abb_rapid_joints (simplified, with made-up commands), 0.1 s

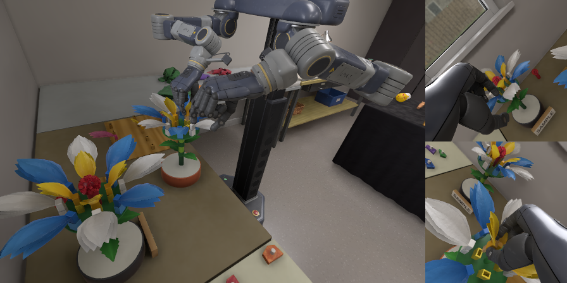R joints -3 87 -91 91 50 -78 81, 449 146 310, 1 6 -100, 95 30 3, 2, tips 15 35 124, 16 60 126, 7 44 64, -10 42 57, -22 41 52. L joints 87 83 -77 92 107 -51 -28, 523 380 404, 31 -15 -94, -85 41 -35, 19, tips 15 -23 125, 15 -71 126, 7 -44 75, -10 -40 66, -21 -39 59. Torso joints 716. Base. Camera 737 711 625, -48 -67 -57, -84 53 9
T_ROB_R: MoveAbsJ [-2.7,87.3,-90.7,91.0,49.8,-78.4,81.4], v10, fine, tool0;
T_ROB_R: g_MoveTo 2.2;
T_ROB_R: Set_thumb [15.4,35.0,123.8];
T_ROB_R: Set_index [16.0,60.0,125.5];
T_ROB_R: Set_middle [6.8,44.4,63.7];
T_ROB_R: Set_ring [-10.0,42.5,56.8];
T_ROB_R: Set_little [-21.7,41.5,51.8];
T_ROB_L: MoveAbsJ [86.9,83.0,-76.7,92.5,107.2,-50.6,-27.9], v10, fine, tool0;
T_ROB_L: g_MoveTo 19.2;
T_ROB_L: Set_thumb [15.4,-23.0,124.8];
T_ROB_L: Set_index [15.2,-70.6,125.8];
T_ROB_L: Set_middle [6.6,-43.8,74.5];
T_ROB_L: Set_ring [-9.7,-40.5,65.8];
T_ROB_L: Set_little [-21.1,-39.0,59.2];
Set_torso [716.0];
Set_base [0.0,0.0,0.0];

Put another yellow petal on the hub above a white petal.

T_ROB_R: MoveAbsJ [-2.4,85.9,-91.6,91.2,48.3,-77.4,81.9], v100, fine, tool0;
T_ROB_R: g_MoveTo 0.0;
T_ROB_R: Set_thumb [16.2,41.4,122.0];
T_ROB_R: Set_index [16.8,53.6,123.8];
T_ROB_R: Set_middle [6.7,44.4,64.2];
T_ROB_R: Set_ring [-10.1,42.7,56.5];
T_ROB_R: Set_little [-21.3,41.5,51.9];
T_ROB_L: MoveAbsJ [86.9,82.9,-76.6,92.4,107.3,-50.7,-28.0], v20, fine, tool0;
T_ROB_L: g_MoveTo 18.7;
T_ROB_L: Set_thumb [15.4,-23.1,124.8];
T_ROB_L: Set_index [15.2,-70.4,125.8];
T_ROB_L: Set_middle [6.6,-43.9,74.6];
T_ROB_L: Set_ring [-9.8,-40.5,65.9];
T_ROB_L: Set_little [-20.9,-39.0,59.2];
Set_base [0.0,-0.1,0.0];
